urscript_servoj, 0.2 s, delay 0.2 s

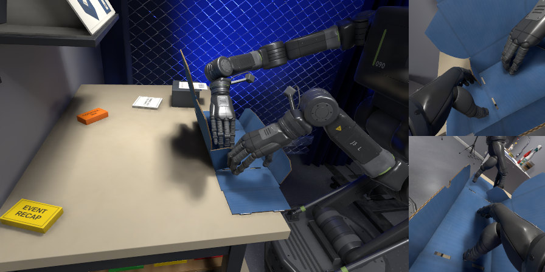R joints 68 19 -67 59 97 -68 -56, 549 -37 815, -7 5 -100, 8 100 5, 96, tips 14 -13 122, 21 106 124, 4 106 126, -13 107 122, -28 105 102. L joints 31 12 -17 103 19 -86 23, 534 135 840, 0 -19 -98, -100 5 -1, 76, tips 15 -2 125, 21 -92 126, 4 -92 125, -13 -93 122, -28 -94 108. Torso joints 269. Base. Camera 780 648 1234, -19 -84 -50, -98 18 8
servoj([1.1847, 0.3362, -1.1737, 1.0384, 1.6952, -1.1786, -0.9692]) # right
rq_move(0) # right
set_thumb([0.014, -0.013, 0.122]) # right
set_index([0.021, 0.106, 0.124]) # right
set_middle([0.004, 0.106, 0.126]) # right
set_ring([-0.013, 0.107, 0.122]) # right
set_little([-0.028, 0.105, 0.102]) # right
servoj([0.5341, 0.2174, -0.2959, 1.8006, 0.3252, -1.4998, 0.4045]) # left
rq_move(54) # left
set_thumb([0.015, -0.002, 0.125]) # left
set_index([0.021, -0.092, 0.126]) # left
set_middle([0.004, -0.092, 0.125]) # left
set_ring([-0.013, -0.093, 0.122]) # left
set_little([-0.028, -0.094, 0.108]) # left
set_torso([0.269])
set_base([0.000, 0.000, 0.0000])

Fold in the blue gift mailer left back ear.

servoj([1.1679, 0.3252, -1.1801, 1.0073, 1.6925, -1.1714, -0.9859]) # right
rq_move(18) # right
set_thumb([0.012, -0.007, 0.123]) # right
set_middle([0.001, 0.104, 0.127]) # right
set_ring([-0.013, 0.107, 0.121]) # right
servoj([0.5922, 0.2261, -0.4698, 1.8037, 0.2178, -1.5037, 0.5127]) # left
rq_move(56) # left
set_index([0.021, -0.091, 0.126]) # left
set_ring([-0.013, -0.092, 0.122]) # left
set_base([0.000, 0.000, 0.0002])
